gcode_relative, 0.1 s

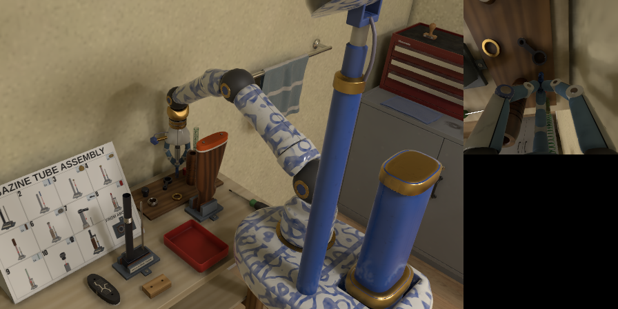R 651 -53 79, 0 0 -100, 76 -64 0, 6, tips 0 -11 145, 10 5 145, -9 5 145. Base. Camera -488 926 1095, 56 -62 -54, -71 -70 7

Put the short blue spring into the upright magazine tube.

G91 G1 X0.0 Y0.0 Z10.9 A0.0 B0.0 C0.0 S0.0
